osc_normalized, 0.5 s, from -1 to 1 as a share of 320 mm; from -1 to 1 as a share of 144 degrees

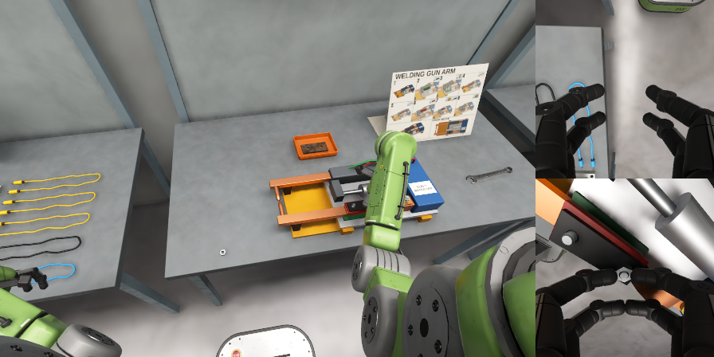R 453 -420 106, -13 -11 -99, 65 -76 0, 12, tips 19 -14 130, 18 14 130, -18 7 128, -18 -7 128. L 304 532 165, 0 0 -100, -100 -1 0, 45, tips 19 31 146, 18 -31 146, -18 -31 147, -18 31 146. Base. Head -9 54. Camera 105 -10 825, 57 -9 -81, -15 -99 0

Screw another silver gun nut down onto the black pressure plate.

[0.029, -0.019, 0.001, 0.000, 0.000, 0.243, 0.57, 0.000, -0.020, 0.000, 0.000, 0.029, 0.000, 0.000, 0.035, 0.004, 0.000, -0.035, 0.004, 0.000, 0.000, 0.000, 0.000, 0.000, 0.000, 0.28, 0.000, 0.000, 0.000, 0.000, 0.000, 0.000, 0.000, 0.000, 0.000, 0.000, 0.000, 0.000, 0.000, 0.000, 0.000, 0.000, 0.000]
